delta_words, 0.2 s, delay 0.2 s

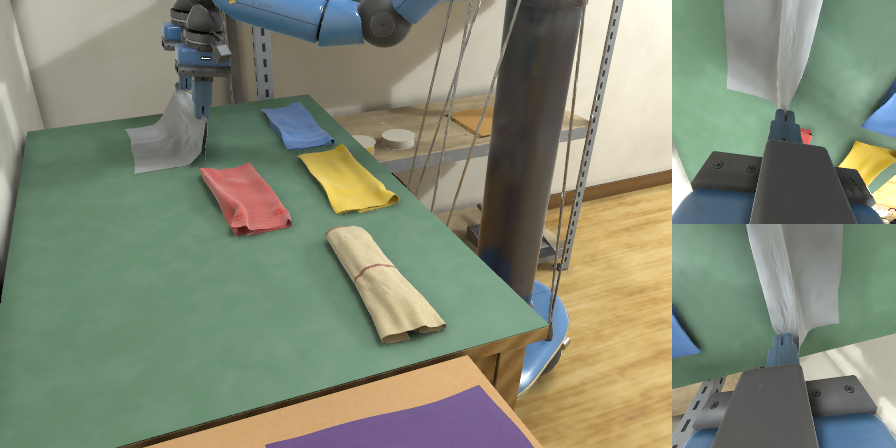R -333 411 1320, -14 99 -6, -92 -16 -36, 2. L -264 411 1141, -14 99 -5, 92 15 36, 3. Base. Camera 1312, -1 50 86, 100 2 0

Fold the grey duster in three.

R right 16 down 17 away 6 tipaway 0 close 2 L right 17 down 17 away 5 tipaway 0 open 2 B500500500
